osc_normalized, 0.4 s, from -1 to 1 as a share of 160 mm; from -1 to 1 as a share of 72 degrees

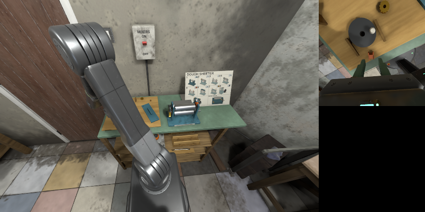R 402 246 84, 0 0 -100, -42 -91 0, 38. Base. Head -5 44. Camera -88 -6 684, 71 -7 -70, -9 -100 0

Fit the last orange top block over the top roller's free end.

[0.007, 0.013, -0.230, -0.001, 0.001, -0.007, 0.32, 0.000, 0.000, 0.000, 0.000, 0.000]
